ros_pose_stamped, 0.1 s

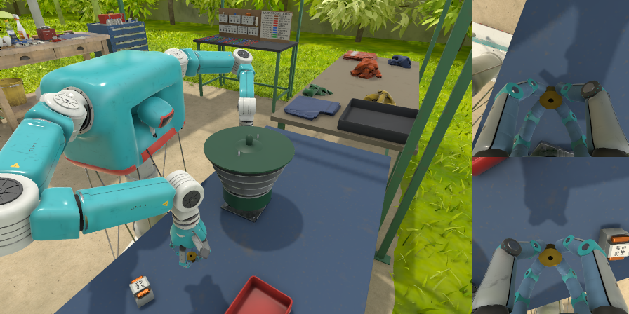R 393 -331 103, 0 -1 -100, -100 -8 0, 21, tips 0 -17 122, 17 0 122, 0 18 121, -17 0 122. L 358 266 63, -1 0 -100, 46 89 0, 20, tips 0 17 121, 16 0 122, 0 -16 122, -17 0 121. Base. Camera 629 -704 679, -26 80 -54, 95 31 1
right_pose: {position: {x: 0.3925, y: -0.3310, z: 0.1026}, orientation: {x: 0.736, y: -0.677, z: 0.006, w: 0.004}}
right_gripper: {position: 0.0208}
right_thumb: {thumb_x: 0.0000, thumb_y: -0.0166, thumb_z: 0.1219}
right_index: {index_x: 0.0168, index_y: 0.0000, index_z: 0.1219}
right_middle: {middle_x: 0.0000, middle_y: 0.0177, middle_z: 0.1214}
right_ring: {ring_x: -0.0175, ring_y: 0.0000, ring_z: 0.1217}
left_pose: {position: {x: 0.3579, y: 0.2660, z: 0.0628}, orientation: {x: -0.234, y: -0.972, z: 0.000, w: 0.003}}
left_gripper: {position: 0.0204}
left_thumb: {thumb_x: 0.0000, thumb_y: 0.0175, thumb_z: 0.1214}
left_index: {index_x: 0.0164, index_y: 0.0000, index_z: 0.1218}
left_middle: {middle_x: 0.0000, middle_y: -0.0164, middle_z: 0.1217}
left_ring: {ring_x: -0.0174, ring_y: 0.0000, ring_z: 0.1213}
base: {forward: 0.0000, left: 0.0000, turn_left: 0.000}

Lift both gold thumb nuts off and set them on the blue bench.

right_pose: {position: {x: 0.3913, y: -0.3371, z: 0.0573}, orientation: {x: 0.736, y: -0.677, z: 0.007, w: 0.003}}
right_gripper: {position: 0.0063}
right_thumb: {thumb_x: 0.0000, thumb_y: -0.0028, thumb_z: 0.1141}
right_index: {index_x: -0.0041, index_y: -0.0010, index_z: 0.1100}
right_middle: {middle_x: 0.0000, middle_y: -0.0012, middle_z: 0.1113}
right_ring: {ring_x: 0.0033, ring_y: -0.0010, ring_z: 0.1098}
left_pose: {position: {x: 0.3576, y: 0.2660, z: 0.0335}, orientation: {x: -0.234, y: -0.972, z: 0.000, w: 0.002}}
left_gripper: {position: 0.0059}
left_thumb: {thumb_x: 0.0000, thumb_y: 0.0054, thumb_z: 0.1153}
left_index: {index_x: -0.0034, index_y: 0.0000, index_z: 0.1109}
left_middle: {middle_x: 0.0000, middle_y: 0.0034, middle_z: 0.1107}
left_ring: {ring_x: 0.0016, ring_y: 0.0000, ring_z: 0.1113}
